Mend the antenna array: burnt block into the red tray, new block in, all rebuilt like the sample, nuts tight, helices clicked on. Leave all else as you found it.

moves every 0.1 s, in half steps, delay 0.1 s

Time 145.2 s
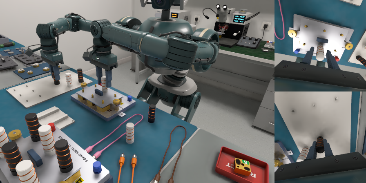C530 R405601452500600501424500565022e409549526 L467592420499600500425499566042e529543377

R500490500 L502490500
R500470498 L502468500
R508446492 L500442498
R521424482 L501422494
R541424467e504462466 L511426478
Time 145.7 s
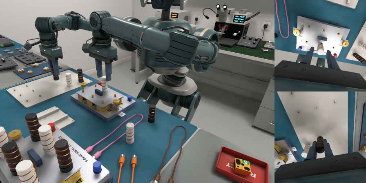C530 R406593450500600501424500565022e409547525 L467583419500600501424499566042e530539378

R564446447e505462446 L526450453
R579472436e505470433 L533480430
R584492432e507478428 L538508419
R585500430498500500500e512482423 L541526415
R585504430e517484420 L541530415
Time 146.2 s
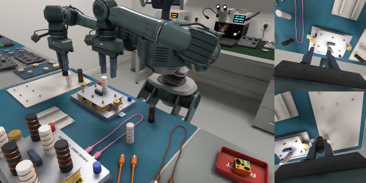C530 R426582435500600501424499565022e410539509 L475575403499600501425499566042e540537372

R584504432e521486419 L541530415
R586504432e528486416 L541530415
R586504432e534488416 L541530415500500498500
R584504432e540490417 L541530415
R569510444 L541530415500498500500
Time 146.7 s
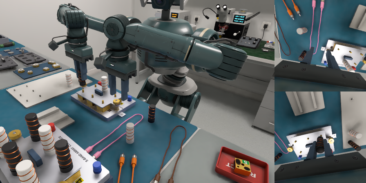C530 R449583415500600501424499565022e417534485 L486584379500600501425499566042e557544365

R546520464 L538528417
R523520481 L534524428500500500500
R508512494 L525520446
L514512466
L505504487
